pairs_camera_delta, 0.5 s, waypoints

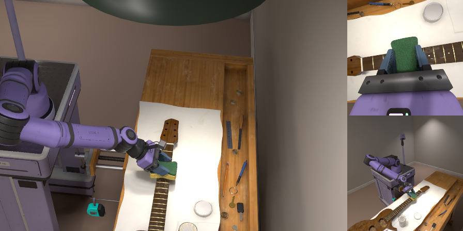R -33 183 1781, 74 53 42, -10 70 -70, 45. Camera 1484, 3 -71 -71

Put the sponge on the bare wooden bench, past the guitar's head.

position x=-6 y=+48 z=-46 rotation rx=+0.1 ry=+0.0 rz=+0.0 grip=-2
